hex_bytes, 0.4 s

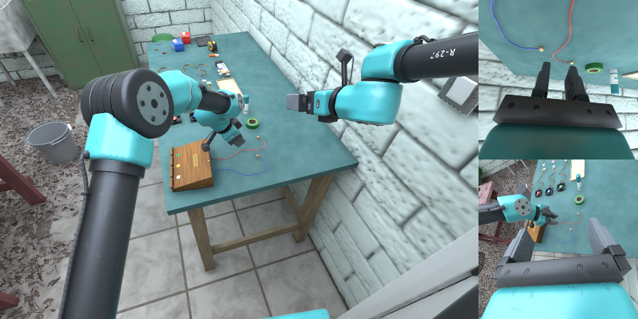R 176 370 549, -49 44 75, 87 20 45, 94. L -4 627 675, 46 85 24, -42 -3 91, 28. Camera 720, 0 74 67, 100 0 0

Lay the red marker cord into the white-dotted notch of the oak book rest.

8008008008008008000006F5896B0A9638E1999B3A
